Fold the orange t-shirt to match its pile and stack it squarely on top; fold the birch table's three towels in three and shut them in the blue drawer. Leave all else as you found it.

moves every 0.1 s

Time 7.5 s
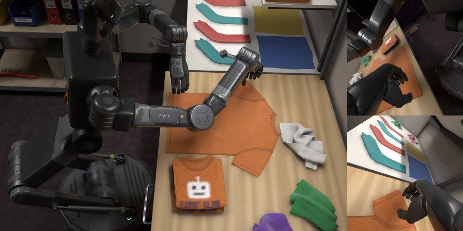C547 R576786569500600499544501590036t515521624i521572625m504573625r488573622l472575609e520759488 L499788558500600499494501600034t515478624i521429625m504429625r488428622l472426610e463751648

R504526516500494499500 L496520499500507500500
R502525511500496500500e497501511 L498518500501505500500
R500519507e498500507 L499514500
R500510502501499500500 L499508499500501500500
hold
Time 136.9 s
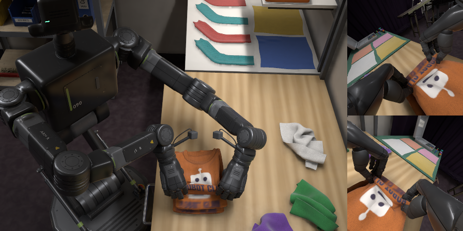C547 R507784430521598507521502402003t510535624i521551626m504554629r487550623l472549609e430721404 L537785429479597508532499595000t523466624i521449626m504453626r487453622l473451609e521753512

hold
hold
R499499500
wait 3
R498501498
R498503497t510539481i498480490m501486492r500502499l499504501 L499499499t498462481i497521490m500506495r499496501l498496501
R498503497t506513495i500502499m500506498r500514500l498516502 L499499498500501500500t495487495i500497500m499488500r499484502l497488502
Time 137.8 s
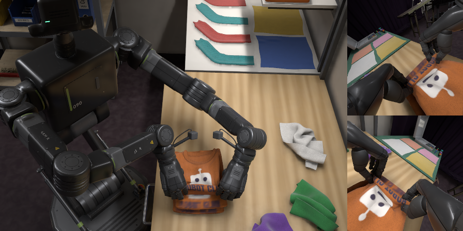C547 R507785430521597507521502402003t510535624i521552626m503555629r486552623l471551610e430721404 L537785429479597508532499595001t523465624i522447626m504452625r487450622l472448610e521753512

R498502496t505487500i500523500m501520497r500524500l500528501 L498498497t493513500i499480501m500475501r499475501l498475501
R498501496499500500500t505478500i500526499m502523497r501524499 L498498497t493521500i499474499m501471501r500477500l501474499
R498499496t504474501i499525498m501520497 L498498497t494526501i499476497m501479499r501486499
Rt502479500i500512499m500509499r501508499l501508498 L499498497t496520499i500488498r501490499l502491498
R499498499t501485499i500503500m500502500 L499497498t499506500i500497499m500497499l501496499
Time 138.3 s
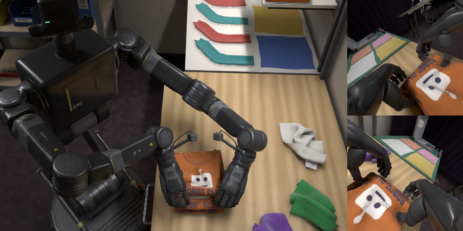C547 R506785428521598506521501402055t516511624i521581625m504580625r487579622l472579610e429721403 L537785427479597509533499594055t514490624i521419625m504420625r487422622l472420609e521752511

R499498498 L499497498t500498500
R499498497t500495500i500498501 L499497498i500501500
R499498497t500499500i500499500 L498497497
R499498497t499502501i500499500 L498497497t501498500
R499498497t499503501 L498498497
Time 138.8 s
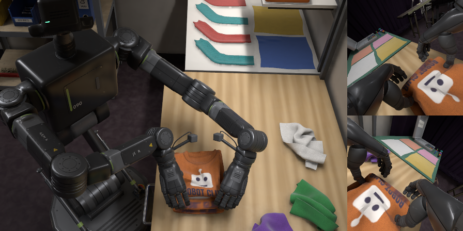C547 R507785426521598506521501402058t516506624i521579625m504580625r488580622l472582609e428721402 L537784426479597508533499594051t515486624i521420625m504420625r487420622l472418609e520751509

R499498497t499505501 L498498497
R498498497499501500500t499505501 L498498497
R498499497t499506500 L499498498
R499499498t499505500 L499498499
R499499499t499505500 L499498499
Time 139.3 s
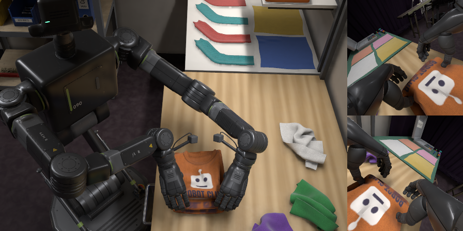C547 R506784425521598505521501402052t515512624i521579625m504580625r488580622l472582609e428721402 L537784424479597508533499594051t515486624i521420625m504420625r487420622l472418609e520750508

hold
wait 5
R500499500
Rt500501499
hold
hold
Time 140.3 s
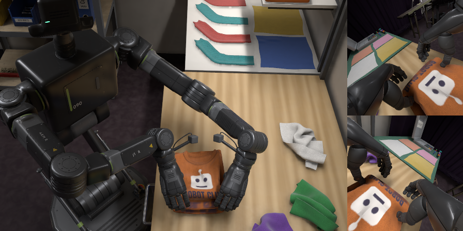C547 R507784425521598505521501402049t515515624i521579625m504580625r488580622l472582609e428721402 L537784424479597508533499594051t515486624i521420625m504420625r487420622l472418609e520750508

hold
hold
R499495500500499501500t501500500 L498495500500499498500
R499491500499497504500 L498491500499498497500
R500485500498495507500 L499486500498496496500
R500482501497494509500t500499501 L499484501497494495500
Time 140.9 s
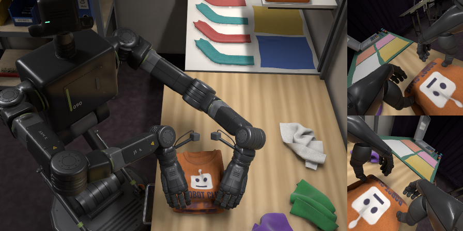C547 R507781425514599504525501403049t515515624i521579625m504580625r488580622l472582609e429718403 L537780424483598506529499596051t515486624i521420625m504420625r487420622l472418609e521750509

R500479501497493510500 L499481501496493494500
R499480501496492511500e506482507 L500481501497493494500
R498482499497490508500e500483502 L501481500498491495500
R497484498498487504500 L502483500499489496500
R495485496500485501500 L503484500500488497500
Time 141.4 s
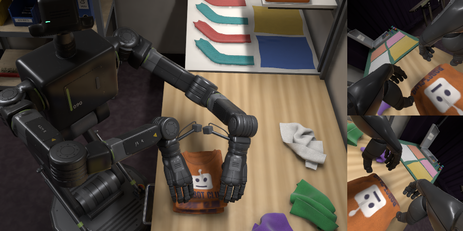C547 R506772425501600500542500409051t515514625i521579625m504580625r488580622l472582609e430711404 L539772424491600500514501599051t515486624i521420625m504420625r487420622l472418609e523751515

R493486494500484500500 L505485500500488498500
R492486491500484500500 L507485500500488497500
R491487490500485500500 L508485500501488497500
R490489489500485500500 L509486501501488497500
R489490487500485500500 L510487501500488498500
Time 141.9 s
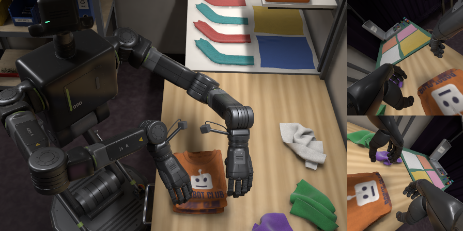C547 R502766420500600500565500424050t515514625i521579625m504580625r488580622l472582609e420708397 L543765424496600500493500600051t515486624i521420625m504420625r487420622l472418609e525748516

R488491485500484499500 L512489502500488498500
R487491484500484499500e471496485 L513489502501488497500
R487493483500486500500 L513491502501489497500
R488495485500488500500 L512492502500490498500
R490498488500490500500 L511494502500492498500
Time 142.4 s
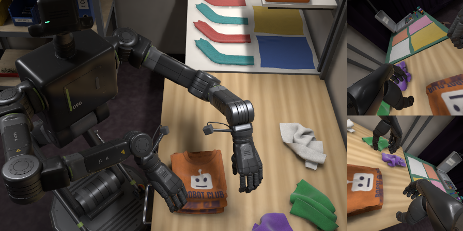C547 R496763412501600500582500442050t515514625i521579625m504580625r488580622l472582609e406706390 L550761425499600500473500596051t515486624i521420625m504420625r487420622l472418609e526745516

R492498491500493500500 L508496502500494499500
R495499495500496500500 L504498501500497499500
hold
L499499501
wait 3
Ri500501500
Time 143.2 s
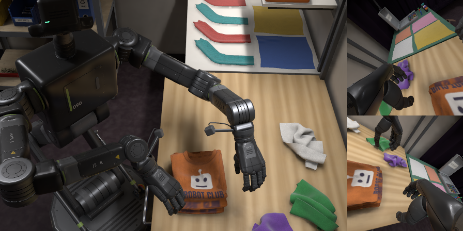C547 R495763410501600500584500446050t515514625i521579625m504580625r488580622l472582609e402707388 L552760425501600500470500595051t515486624i521420625m504420625r487420622l472418609e526745516

Rt516507500i501511500m500504501r500501500
Rt541527493i502529495m500520502r499512500l499504500
Rt552550478i504546485m500543497r498534497l496513497
Rt536565461i505549474m500560482r496550486l492527488
Rt499566454i504533478m500546480r496548478l490534479
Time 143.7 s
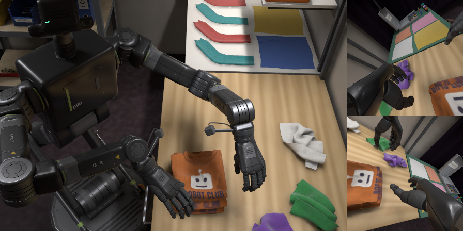C547 R495763410501600500584500446047t573572597i526633607m504634617r484623615l466602602e402707388 L552760425501600500470500595051t515486624i521420625m504420625r487420622l472418609e526745516

Rt485543469m500524485r497530480l493524483
Rt488519486i501506494m500510491l497511491
Rt495506496i500503497m500506494r499505495l498505494
R499499501t497503498m500505495l499503496
R502500505500498498500t497501500r500501499 L500498502500498500500
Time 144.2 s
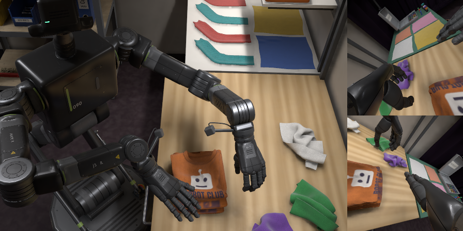C547 R495763410501600500584499446029t557604573i527644597m504653603r482645598l460622585e402707388 L552760425500600500470500595051t515486624i521420625m504420625r487420622l472418609e526745516

R505503509499496496500 L501497503500497500500
R509506515499494494500t499500501 L502496506500495500500
R512509519498492492500 L503495509500493500500
R514512522498490490500e507513501 L504495513500491500500
R515514522498489489500e505516500 L504494515500490500500
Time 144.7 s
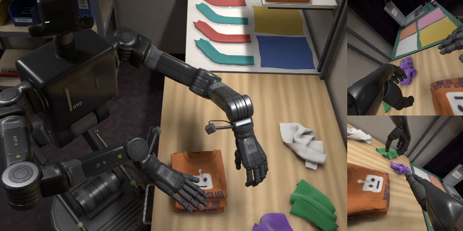C547 R501768418514599498590487458030t556604574i527644597m504653602r482645598l460623585e404711388 L554759429500600500459500591051t515486624i521420625m504420625r487420622l472418609e527745519

R515515522498488489500t501500500e506520501 L505494517500490500500
R516517521498488488500e505524501 L505493519500490500500
R516518520497489488500 L506493521500490500500
R516520519497489488500t499500500 L505493523500489500500
R516522518496489489500t498501500 L506493527501486500500
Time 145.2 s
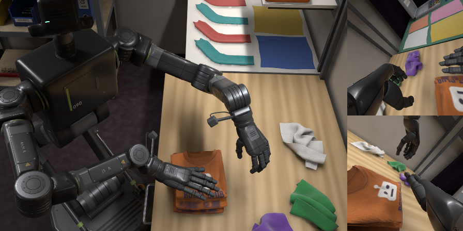C547 R511777428533594499592467478030t557603574i527644597m504653602r482645598l460623585e407723389 L557756439500600500443500582050t515486624i521420625m504420625r487420622l472418609e529746526

R517524517495489489500t498501500 L506492530501485500500
R517526516495489489500t500501500 L507491533500484500500
R515526514495490490500t499500500e505534509 L507492535500484500500e505497524
R510524511496491491500t501499500e501531508 L506494534500483500500
R505521507496493492500t499500500e496528506 L505495531500484500500
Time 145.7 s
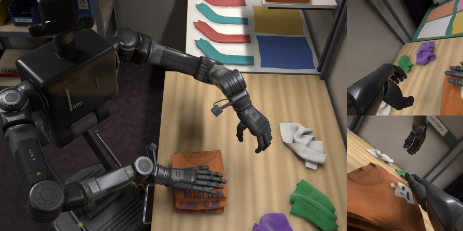C547 R519789435548587498587452497030t556604574i527644597m504653602r482645598l460623585e410739393 L561753456500600500422501562050t515486624i521420625m504420625r487420622l472418609e531745537

R500517503498496495500t501500500e495522505 L504497526501485501500
R499512501t500501500e497514503 L503498521501487501500
R499508499500500499500e499508502 L502499515500489500500
R499506500 L501499511500492500500
hold
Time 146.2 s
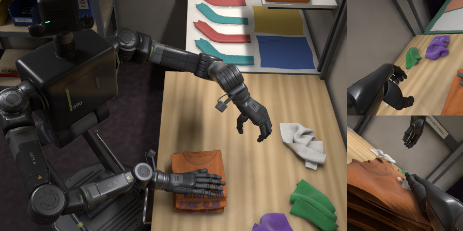C547 R519795436551586498586449500029t555604574i527644597m504653602r482645598l460623585e409746395 L563753465500600500411500546050t515486624i521420625m504420625r487420622l472418609e531746542

hold
hold
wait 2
R499499500
R499501500
R499504500
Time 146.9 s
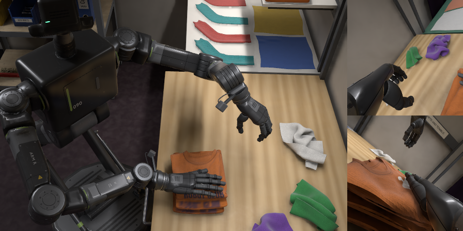C547 R519795436551586498586449500029t555604574i527644597m504653602r482645598l460623585e409747395 L563753465500600500411500546050t515486624i521420625m504420625r487420622l472418609e531745542

R499505500
R499505500
R498505500
R498505500
R499505500
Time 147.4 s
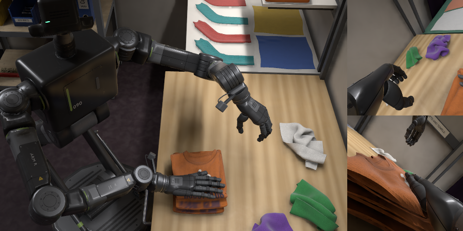C547 R519799436551586498586449500029t555604574i527644597m504653602r482645598l460623585e408749396 L563753465500600500411500546050t515486624i521420625m504420625r487420622l472418609e531745542

R499505500
R499505500
R499505500
R499506500
R498506500t500500501
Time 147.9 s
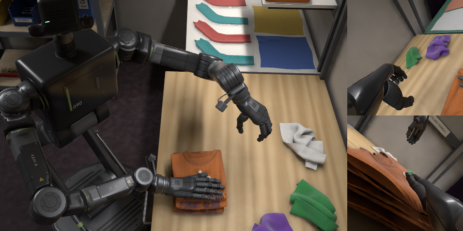C547 R520801436551586498586449500029t555604574i527644597m504653602r482645597l460623585e408752397 L563753465500600500411500546050t515486624i521420625m504420625r487420622l472418609e531745542

R498507499
R499508499
R499510499t500499501
R499499499t499500501
Rt500500501
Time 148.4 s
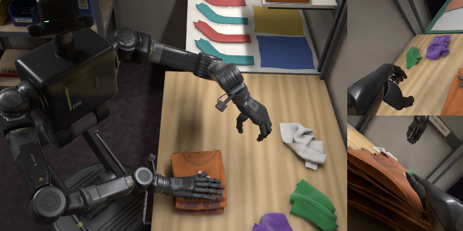C547 R519801436551586498586449500030t556604575i527644596m504653602r482645597l460623585e408752397 L562753465500600500411500546050t515486624i521420625m504420625r487420622l472418609e531746542

hold
hold
Rt499500500
hold
hold
R499503500
